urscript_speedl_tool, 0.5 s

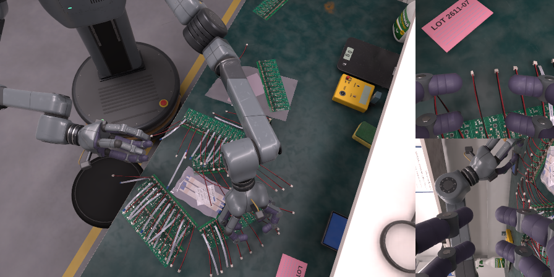R -173 827 318, 98 0 -20, -1 100 0, 24, tips 22 -22 176, 22 21 176, -22 21 176, -22 -21 176. L 135 938 107, 21 80 -56, -94 0 -34, 44, tips 22 32 156, 22 -31 156, -22 -32 156, -22 32 156. Camera 1006, 1 92 39, 100 -1 0

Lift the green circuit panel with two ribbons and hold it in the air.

speedl(in_tool([0.000, 0.000, 0.000, 0.00, 0.00, 0.00]), a=5) # right
rq_move(214) # right
set_thumb([0.000, 0.000, 0.000]) # right
set_index([0.000, 0.000, 0.000]) # right
set_middle([0.000, 0.000, 0.000]) # right
set_ring([0.000, 0.000, 0.000]) # right
speedl(in_tool([0.014, -0.013, 0.010, -0.01, 0.08, 0.00]), a=5) # left
rq_move(189) # left
set_thumb([0.000, -0.008, 0.000]) # left
set_index([0.000, 0.008, 0.000]) # left
set_middle([0.000, 0.008, 0.000]) # left
set_ring([0.000, -0.008, 0.000]) # left
